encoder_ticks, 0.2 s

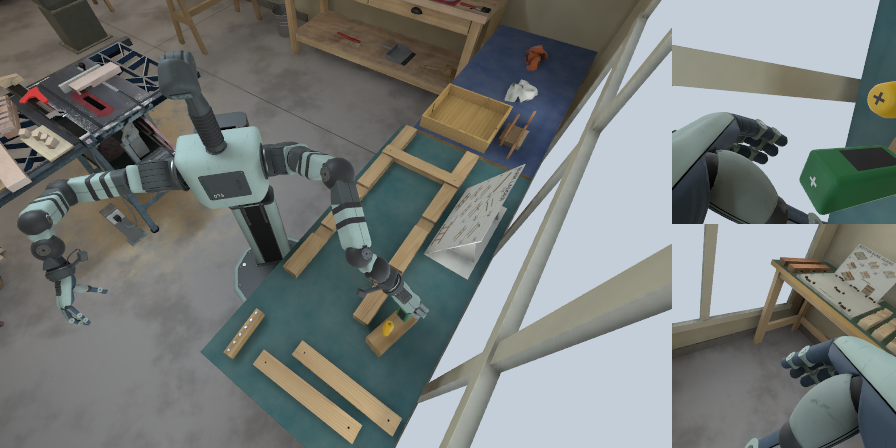R joints 141 94 67 114 72 0 -38, 451 -397 300, 16 43 -89, 94 -34 0, 80, tips 13 -7 104, 18 86 105, 3 86 105, -11 86 102. L joints 128 30 13 68 49 -5 -36, 589 514 247, -21 37 -90, -88 -47 1, 75, tips 12 5 104, 17 -83 105, 3 -83 105, -11 -85 103. Torso joints 812. Base. Camera 874 262 1206, -53 7 -84, 17 99 -2
3651,3118,2808,3347,2872,2046,1611,80,13,-7,104,18,86,105,3,86,105,-11,86,102,3502,2384,2197,2827,2602,1986,1644,75,12,5,104,17,-83,105,3,-83,105,-11,-85,103,812,0,0,2048

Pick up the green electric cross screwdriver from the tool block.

3650,3117,2808,3347,2872,2046,1611,81,13,-7,104,18,86,105,4,86,105,-11,87,102,3503,2386,2196,2830,2600,1990,1645,75,13,5,104,17,-83,105,3,-83,105,-11,-84,103,812,0,0,2048
